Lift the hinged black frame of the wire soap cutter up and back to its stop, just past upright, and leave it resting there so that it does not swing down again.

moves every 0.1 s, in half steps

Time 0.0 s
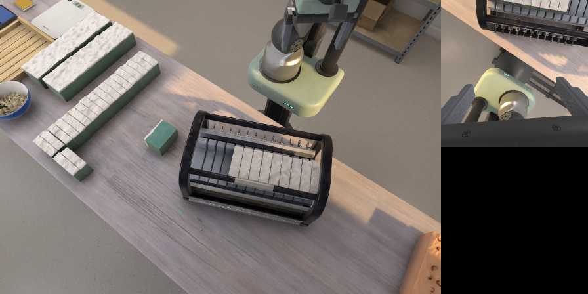C564 R548625375503600497400503497110e581594456

R500500500500500500460
R490504500497500500460
R473510503492502501468
R455516507487504501500
R441522506483506503500
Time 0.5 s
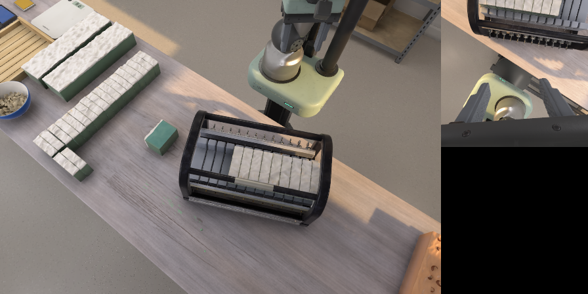C564 R541628376502599490400502499066e583594457

R424530506478508503500e507504518
R414536509473508503500
R409540510470510503500
R408544507471510506500
R411546507469510505500
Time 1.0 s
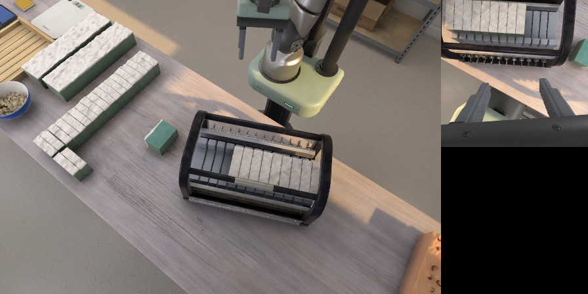C564 R517639378497594465400499507066e584595461

R412550508468512504500
R416554506466512505500
R420558504466510505500
R430560504469510505500
R443558503472510504500
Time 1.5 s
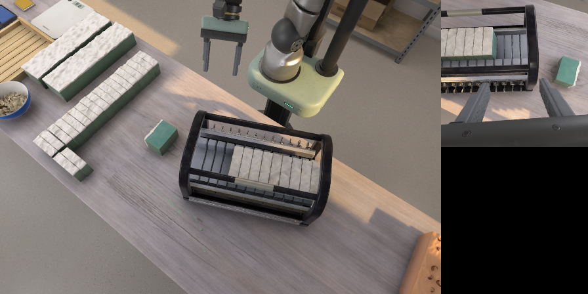C564 R496654380489579439402500518066e580594462

R459552502476508505500
R470548500482506504500
R480538497488504503500
R487530498492504501500
R493518500
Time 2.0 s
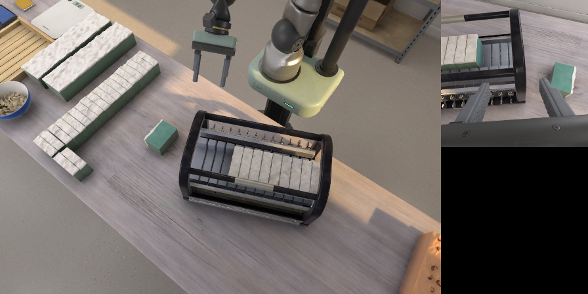C564 R489665380484570430403500523066e574593461

hold
R502500501
R500500500
hold
R498512499
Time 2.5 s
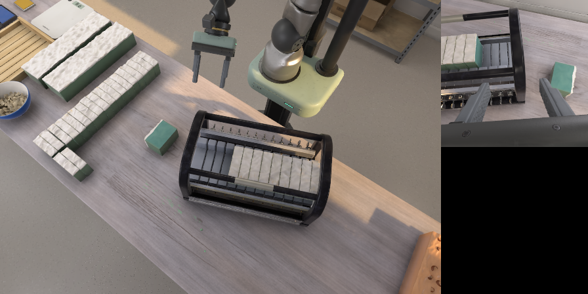C564 R489666380484570430403500523066e574593461

R497532498
R492554491
R489572487
R487580481
R488580476500498500500
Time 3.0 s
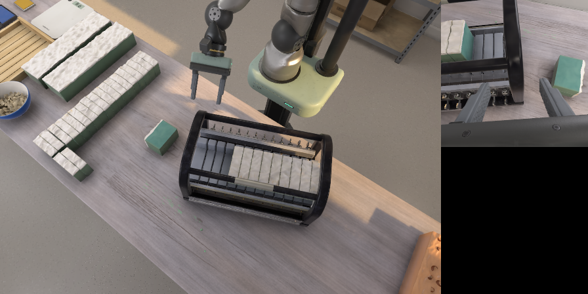C564 R487683376484570430402500522066e563591456

R488570472
R490556470
R495540474
R495526479
R497514488
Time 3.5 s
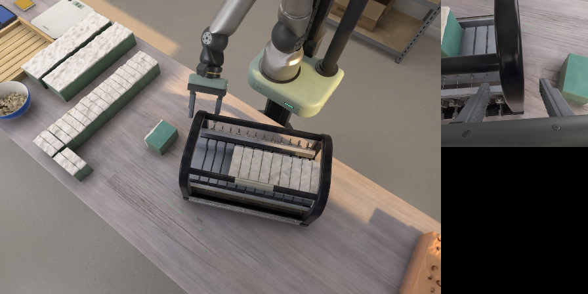C564 R484695370484570430402500522066e549591446

hold
hold
hold
hold
R500500500500500500460
R500500500500500500460
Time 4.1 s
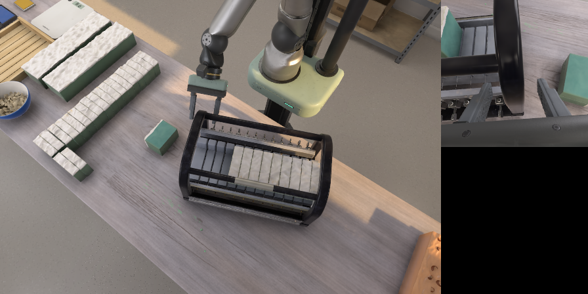C564 R484696369484570430402500522045e548591445

R500500500500500500460
R500500500500500500470
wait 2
R498498499
R498492496
R498482493
R495468486
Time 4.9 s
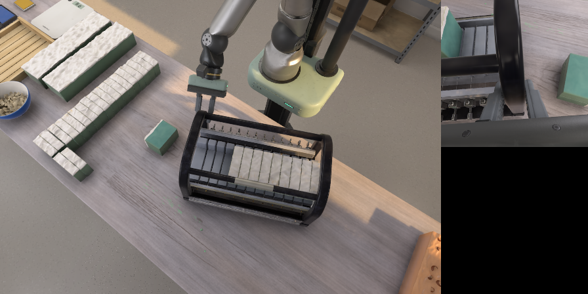C564 R484695369485570431402500522026e549591445

R494456478
R492446470
R492438464494500501500
R489432455496500502500
R487426446496500502500
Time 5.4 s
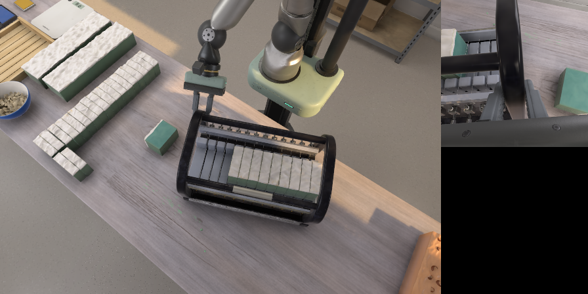C564 R483684363485573433402500522025e552591447

R484424434497500500500
R484424424499500502500
R481430417500500500500
R482436413500500500500
R481446411503500500500
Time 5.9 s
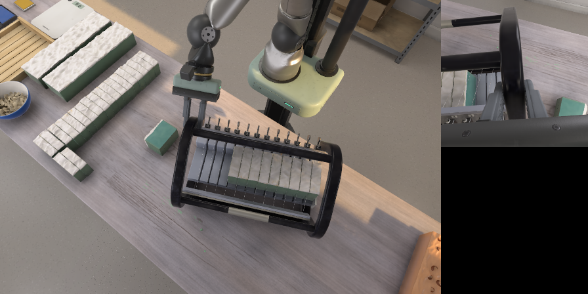C564 R480668347486576437402500522025e548591442

R481454407503500500500
R480462406503500500500
R479470403503500500500
R480478401503500500500
R479486403503500500500
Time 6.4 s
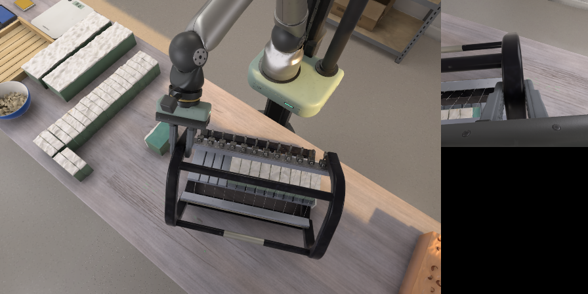C564 R474658321488582445402500522025e536597425

R479494403503500500500
R479502403502500501500
R481510404500500500500
R482516410500500500500
R484522417
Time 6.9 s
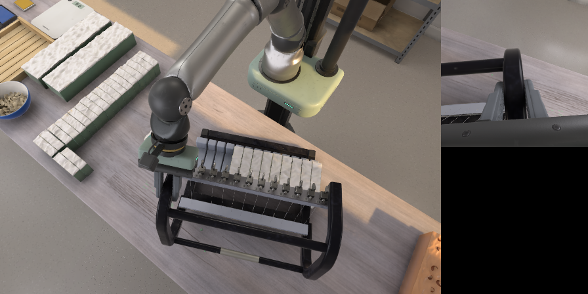C564 R468660296489587452402500522026e524612400

R486524425496500502500
R489526437
R492526450
R494524461
R495522469
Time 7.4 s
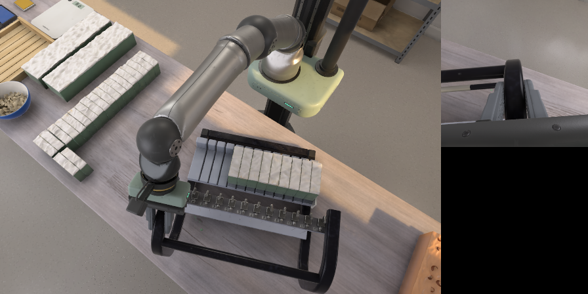C564 R465665281489588453402500522025e518629385

R497518480494500501500
R499516484
R500510493
hold
hold
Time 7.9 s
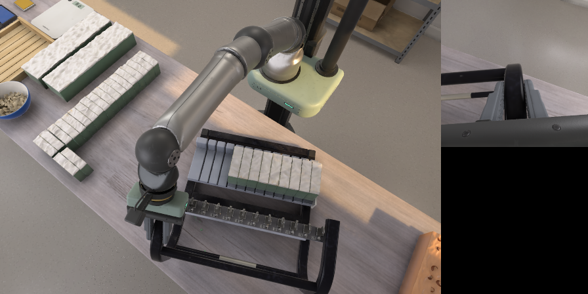C564 R464667277489587451402500522026e517633382

R504502505499500502540
R504498508499500502540
R503482512
R503472520
R506452532
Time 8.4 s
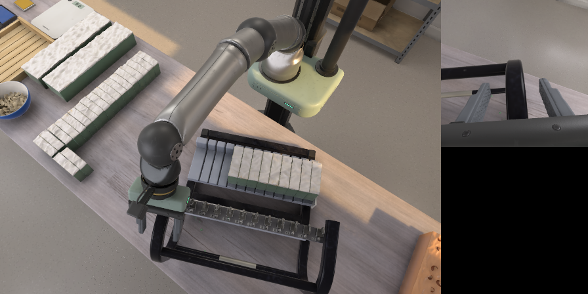C564 R465665279489586451402500522066e518628385

R510436544
R511432553
R511436555
R511444553
R509452549
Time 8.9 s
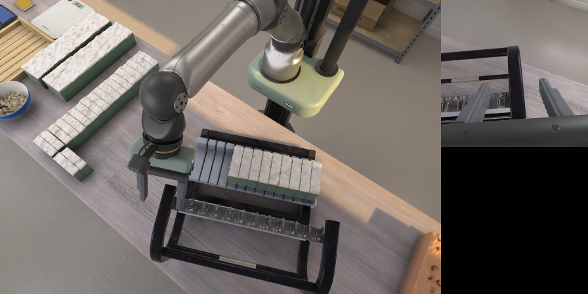C564 R468648292488586450402499522066e523614397

R507464538
R507476528
R504488515
hold
hold
